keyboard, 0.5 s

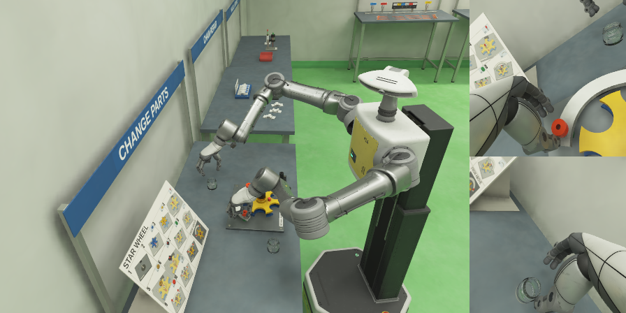R -165 963 1304, 0 100 0, -94 0 -33, 59, tips 12 13 134, 25 89 135, 7 88 136, -11 43 71. L -23 1011 1044, 0 100 0, 100 0 1, 40, tips 14 -21 135, 25 -76 135, 7 -77 135, -11 -43 71. Base. Camera 1070, -3 56 83, 100 5 0

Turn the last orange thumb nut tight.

R> s1 L> a27 f1 w9 q5 x7 thumb 1 -3 -1
